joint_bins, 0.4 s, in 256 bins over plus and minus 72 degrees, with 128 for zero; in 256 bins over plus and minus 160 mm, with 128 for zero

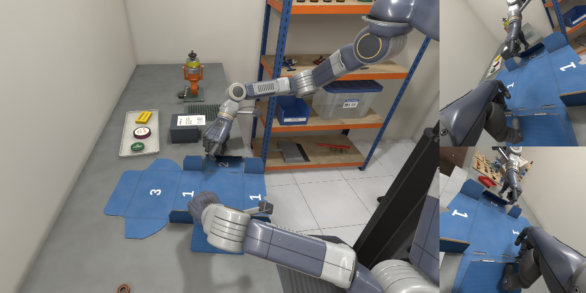R joints 52 48 -80 77 85 -56 -56, 527 -126 52, 9 19 -98, 42 89 21, 29, tips 16 16 107, 16 77 108, 6 44 74, -10 40 66, -21 39 60. L joints 47 39 -64 76 75 -65 -58, 533 127 51, 8 -19 -98, -42 89 -21, 29, tips 16 -16 107, 16 -77 107, 6 -44 74, -10 -40 66, -22 -39 59. Torso joints 608. Base. Camera 487 532 616, 4 -79 -61, -100 -6 1

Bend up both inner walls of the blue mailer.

134 124 119 155 94 138 178 74 128 129 127 128 128 128 128 128 128 128 128 128 128 128 128 123 139 131 125 135 118 126 75 128 127 127 128 128 128 128 128 128 128 128 128 128 128 128 127 128 128 128
